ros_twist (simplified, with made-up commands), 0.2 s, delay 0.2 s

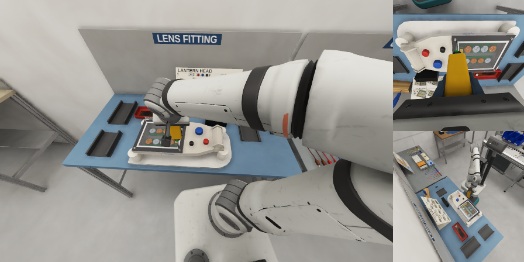R 348 172 257, 44 -2 -90, 10 99 3, 41. Base. Head -8 51. Camera -1 139 641, 62 -9 -78, -14 -99 0

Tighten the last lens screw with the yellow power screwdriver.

twist: {linear: {x: 0.000, y: 0.000, z: 0.000}, angular: {x: 0.00, y: 0.00, z: 0.00}}
gripper: {position: 0.031}
cmd_vel: {linear: {x: 0.000, y: 0.000}, angular: {z: 0.00}}
head: {pan: 0.00, tilt: 0.00}
